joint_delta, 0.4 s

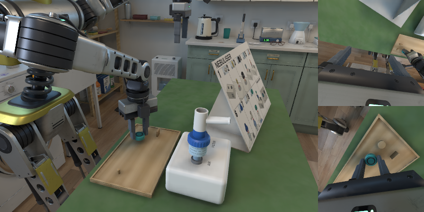R joints 90 17 -113 100 -94 67 124, 385 -28 857, 0 0 -100, 63 78 0, 35. L joints 129 51 -117 97 -66 92 -139, 441 268 1118, 0 0 -100, 0 -100 0, 110. Torso joints 434. Camera 638 -601 1251, -28 86 -43, 95 31 1

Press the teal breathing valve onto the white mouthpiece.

R571549539473589555398489 L499500500500500499500500
